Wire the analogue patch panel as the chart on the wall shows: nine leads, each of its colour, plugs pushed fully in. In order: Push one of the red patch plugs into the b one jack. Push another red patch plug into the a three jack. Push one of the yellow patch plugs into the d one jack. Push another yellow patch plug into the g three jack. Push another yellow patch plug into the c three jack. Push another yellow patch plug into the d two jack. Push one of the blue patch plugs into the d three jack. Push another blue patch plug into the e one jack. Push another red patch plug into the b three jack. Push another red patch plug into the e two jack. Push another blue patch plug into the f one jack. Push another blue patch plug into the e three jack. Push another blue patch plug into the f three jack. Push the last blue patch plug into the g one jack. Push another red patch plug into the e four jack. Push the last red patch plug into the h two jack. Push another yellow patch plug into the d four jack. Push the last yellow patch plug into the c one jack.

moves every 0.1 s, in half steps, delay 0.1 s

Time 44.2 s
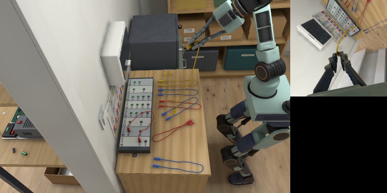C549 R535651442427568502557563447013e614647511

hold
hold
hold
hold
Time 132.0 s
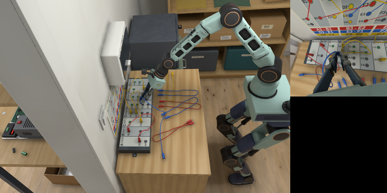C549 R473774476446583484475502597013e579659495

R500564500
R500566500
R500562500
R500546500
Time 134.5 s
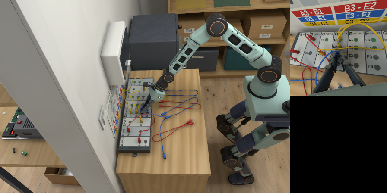C549 R472794476445582484474502597012e568672499

hold
hold
R498498499
R500494500
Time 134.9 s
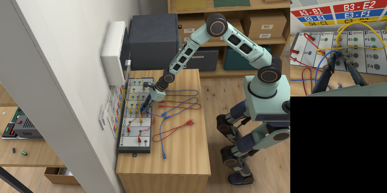C549 R472794476445582484475502597029e568672498

R504474501
R512448503
R518416505500498500500
R525400502498500499500
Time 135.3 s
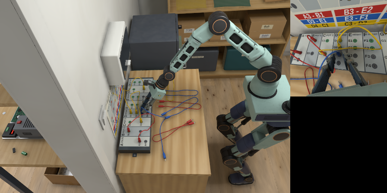C549 R474787477445582484475502597029e574664498

R529410485485508490500
R530436465470518483500
R526476450460524477500
R523510436455528470500
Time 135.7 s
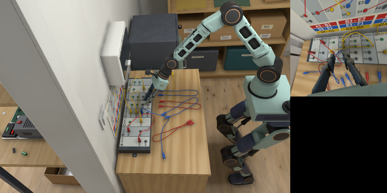C549 R480770472449583477485517597029e583657499

R521528428454530468500
R520530425456530464500
R523530422457530463500
R523532424461530460500
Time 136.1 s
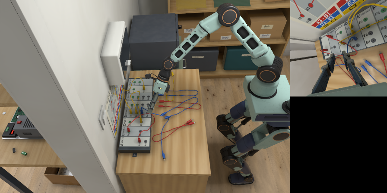C549 R485776455465583457519551584029e577663501

R523532424464530460500
R523530424465530458500
R523530424467528455500
R523532424468528453500
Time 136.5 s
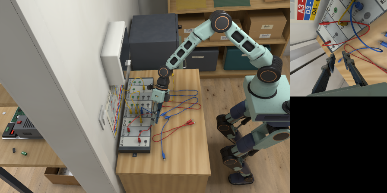C549 R489782440478580444550559564029e568671499

R522532426472526451500
R523530429473526449500
R520528432476524449500
R519526438479524448500
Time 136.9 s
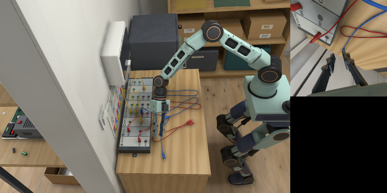C549 R494788424494572431580544540029e560682494

R514526445482522447500
R513526454485518450500
R510526466489514455500
R504526479491512463500
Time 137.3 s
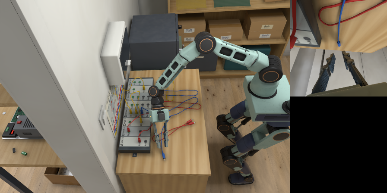C549 R497795412511561422597510521029e552694488

R501528491494508477500
R501530496498504489500
R501520498
hold
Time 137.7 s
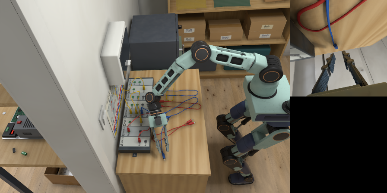C549 R498800411515558420598499518029e550702487

hold
hold
R496516499
R491530499498498499500
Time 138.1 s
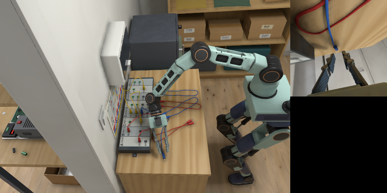C549 R497800411515558420598499517029e549703487

R494532498
R498522499
R501512498
R500508500
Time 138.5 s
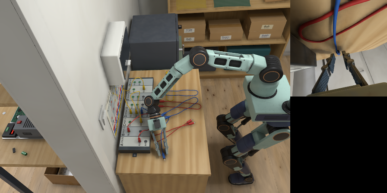C549 R496806411516557419598499518029e548708486

hold
R500500500
R500500500500500500471
hold
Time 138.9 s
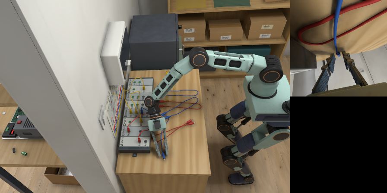C549 R496807411516557419598499518029e548709486

hold
hold
hold
hold
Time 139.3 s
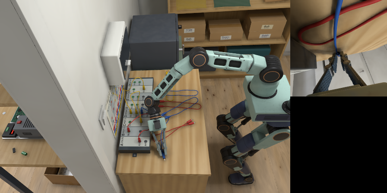C549 R496807411516557419598499518013e548709486

hold
hold
R500476500
R499450502501500503500
R497426512502494518500
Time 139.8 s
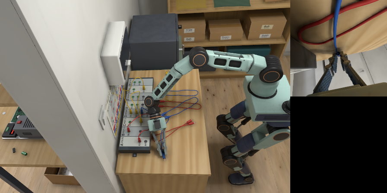C549 R496802411515557419598499518013e549704487

R492414523503486533500
R488406537504482541500
R483404544506480542500
R481406552508478543500
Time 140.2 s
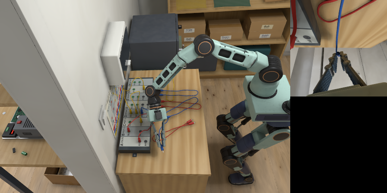C549 R494782418507563423592526530013e557686491

R480410556508478543500
R478412560509478542500
R475414565510476543500
R475420567514474545500e540456523
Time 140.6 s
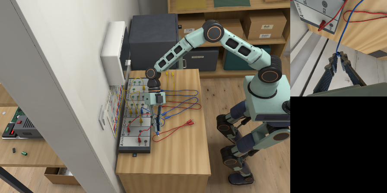C549 R490765429499569427576548544013e566672496

R473424571515474546500
R471430574516472544500
R467438579518470545500
R469452580520470546500
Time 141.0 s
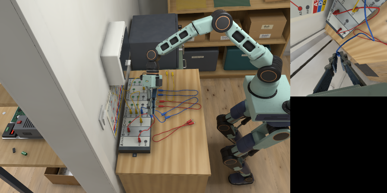C549 R484749445488575435545563564013e574665500

R468462582523468546500
R468478582524468544500
R468490582525468542500
R469504580528468542500
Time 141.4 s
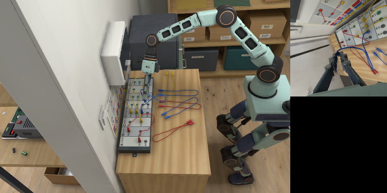C549 R477742463477579444506559581013e578663505

R467516579530466541500
R469530577531466540500
R470538576533466538500
R474546569532468535500
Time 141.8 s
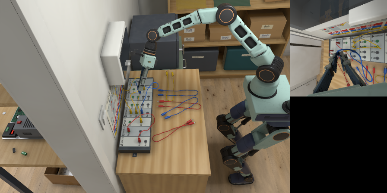C549 R470746480466582455469536588013e579666510

R475550560532468531500
R482550546530472527500
R487546535526478522500
R494544520517488514500
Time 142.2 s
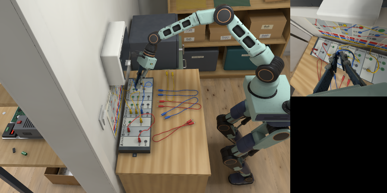C549 R466757492457583464444507583013e578669515

R496542509
R498526503502498501500
R499508502
hold
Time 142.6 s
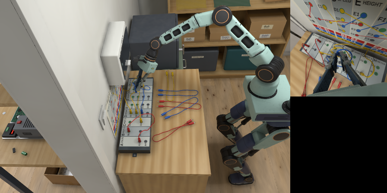C549 R465764494455583467440500580012e577671516

hold
hold
hold
R501504498498504499500
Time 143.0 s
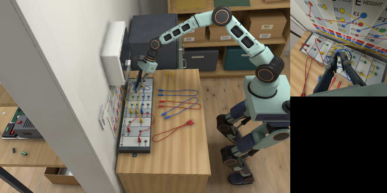C549 R465764494455583467440500580012e577671516

R499510497
R492524497498502499500
R486538500
R488550500
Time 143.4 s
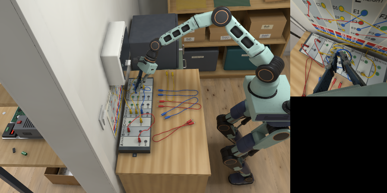C549 R464768494455583467442501581012e575674517

R494552501
R492552502
R482554502
R466556501500502500500
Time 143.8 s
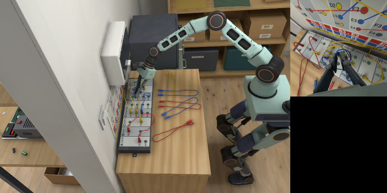C549 R461780494455583466442502581012e570681518

R454552501
R468538501
R488522500
hold
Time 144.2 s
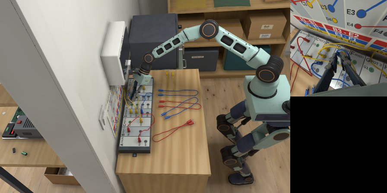C549 R455789494455583467442502582012e564690517

hold
hold
R501506503
R501512503500498500500
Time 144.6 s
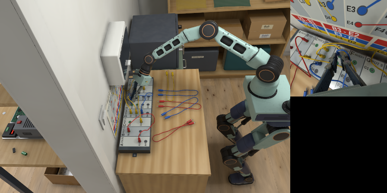C549 R455789494455583467443502582012e564691517

R499516502
R500516500
R502520501
R502526501
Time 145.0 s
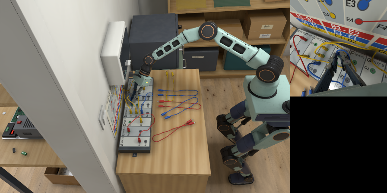C549 R455792495455583466442501581012e564693518

R503530502502500497500
R505530503
R505530503
hold
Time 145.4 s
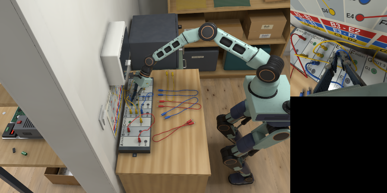C549 R455794495455582466442501581013e563694518

R503512502502500497500
R502504501
hold
R502502501
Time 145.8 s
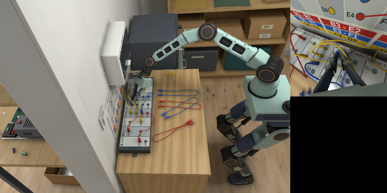C549 R455794494455583467442501581013e563694518

hold
hold
R502502501500500500515
hold
hold
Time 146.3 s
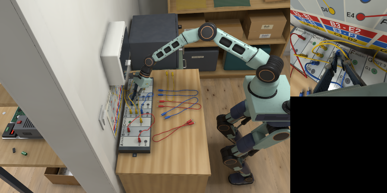C549 R455794495455583467442501581016e563694518

R498500499
hold
hold
R506486502
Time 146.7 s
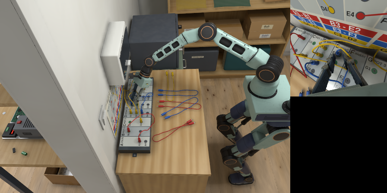C549 R455794495455583467442501581028e563694518

R517464506
R532436509
R546414511
R562410507
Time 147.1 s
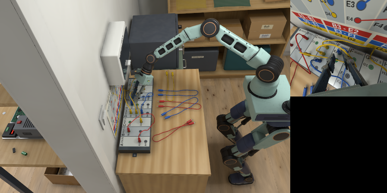C549 R461782496455583467442501582028e570682519

R584418500
R602440490
R614468479501498496500
R618496470501498491500
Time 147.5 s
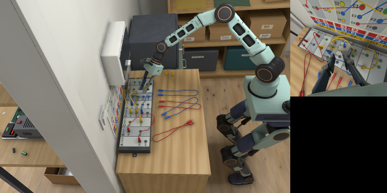C549 R479769495455583468442500582028e588664519

R618512462501498491500
R617520460502498489500
R617524457502500489500
R615528451503500488500
